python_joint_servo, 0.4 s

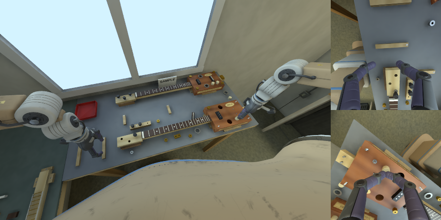R joints 86 78 -113 99 -63 -5 -16, 281 -517 88, 0 0 -100, -58 81 0, 0, tips 0 -7 146, 0 5 145. L joints 88 37 -114 120 -68 -13 -9, 296 249 102, 0 0 -100, 100 0 0, 47, tips 0 32 146, 0 -32 146. Torso joints 650. Base. Head -14 57. Camera 84 -20 646, 52 -13 -84, -25 -97 0
right.servo_j([1.504, 1.361, -1.976, 1.721, -1.104, -0.086, -0.278])
right.gripper.move(0.000)
right.move_thumb(0.000, -0.007, 0.146)
right.move_index(0.000, 0.005, 0.145)
left.servo_j([1.545, 0.641, -1.997, 2.089, -1.188, -0.234, -0.165])
left.gripper.move(0.047)
left.move_thumb(0.000, 0.032, 0.146)
left.move_index(0.000, -0.032, 0.146)
torso.move(0.650)
base.move(0.000, 0.000, 0.000)
head.move(-0.250, 1.000)

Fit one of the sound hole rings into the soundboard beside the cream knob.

right.servo_j([1.609, 1.324, -1.984, 1.939, -1.211, -0.129, 0.079])
right.gripper.move(0.047)
right.move_thumb(0.000, -0.032, 0.146)
right.move_index(0.000, 0.032, 0.146)
left.servo_j([1.541, 0.642, -1.999, 2.085, -1.184, -0.237, -0.170])
left.move_thumb(0.000, 0.032, 0.145)
torso.move(0.652)
base.move(0.000, 0.000, -0.001)
head.move(-0.249, 1.000)
